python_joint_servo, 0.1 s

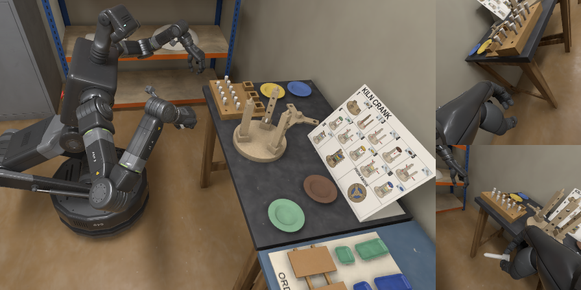R joints 53 76 5 133 100 -81 30, 422 -256 876, 0 26 -97, 91 41 11, 5, tips 15 32 124, 16 57 126, 7 45 63, -10 43 57, -22 42 51. L joints 69 48 -21 114 70 -94 6, 551 243 786, 0 0 -100, -82 58 0, 21, tips 15 -29 125, 23 -65 125, 6 -65 125, -10 -40 66, -21 -39 59. Torso joints 76. Base. Camera 305 -1085 1669, 21 65 -73, 97 -20 11
right.servo_j([0.920, 1.331, 0.092, 2.315, 1.744, -1.415, 0.515])
right.gripper.move(0.005)
right.move_thumb(0.015, 0.032, 0.124)
right.move_index(0.016, 0.057, 0.126)
right.move_middle(0.007, 0.045, 0.063)
right.move_ring(-0.010, 0.043, 0.057)
right.move_little(-0.022, 0.042, 0.051)
left.servo_j([1.204, 0.838, -0.368, 1.987, 1.220, -1.638, 0.111])
left.gripper.move(0.021)
left.move_thumb(0.015, -0.029, 0.125)
left.move_index(0.023, -0.065, 0.125)
left.move_middle(0.006, -0.065, 0.125)
left.move_ring(-0.010, -0.040, 0.066)
left.move_little(-0.021, -0.039, 0.059)
torso.move(0.076)
base.move(0.000, 0.000, 0.000)

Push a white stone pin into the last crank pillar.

right.servo_j([0.910, 1.331, 0.104, 2.313, 1.747, -1.418, 0.512])
right.gripper.move(0.000)
right.move_thumb(0.016, 0.039, 0.123)
right.move_index(0.017, 0.050, 0.123)
right.move_ring(-0.010, 0.043, 0.056)
left.servo_j([1.202, 0.840, -0.367, 1.988, 1.221, -1.638, 0.111])
left.move_middle(0.006, -0.065, 0.126)
left.move_ring(-0.010, -0.039, 0.066)
